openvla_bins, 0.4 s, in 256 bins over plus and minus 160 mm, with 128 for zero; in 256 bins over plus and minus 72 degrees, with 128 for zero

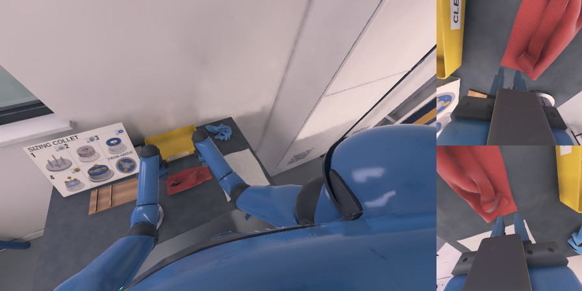R -76 98 898, 3 60 80, -15 -79 60, 23. L -294 168 847, -2 61 79, 58 65 -49, 23. Base. Camera 848, 0 -58 -81

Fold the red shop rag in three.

130 129 134 129 113 113 63 125 131 133 131 142 144 63 128 128 128
